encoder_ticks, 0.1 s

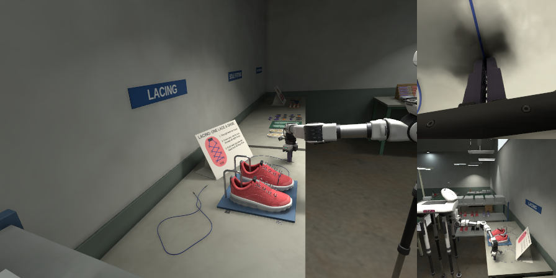R joints -1 84 101 77 93 78 128, 716 -360 12, 0 0 -100, -41 -91 0, 4. Torso joints 676. Base. Camera 659 1025 639, 40 -86 -32, -92 -39 -9
2035,3006,3200,2919,3109,2931,3505,4,676,0,0,2048

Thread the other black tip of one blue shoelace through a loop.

2023,3016,3196,2944,3105,2938,3487,0,676,0,0,2048
